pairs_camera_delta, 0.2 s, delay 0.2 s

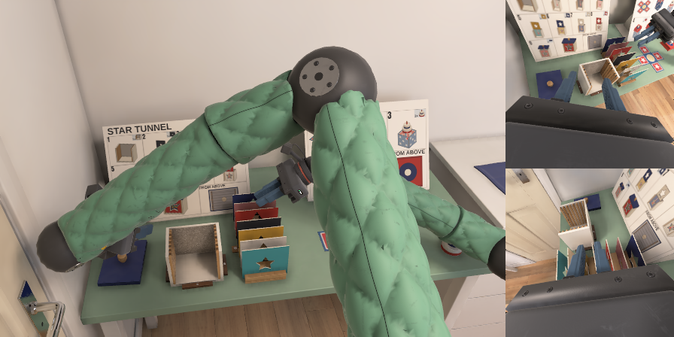R 20 78 1091, -83 50 24, -14 -60 78, 18. L -252 124 901, 31 -3 95, 93 23 -29, 48. Base. Camera 1719, 0 -79 -61

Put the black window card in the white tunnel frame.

R: position x=+0 y=+19 z=+15 | L: position x=-1 y=+0 z=+0 | base forward=+0 left=+0 turn_left=+0.0
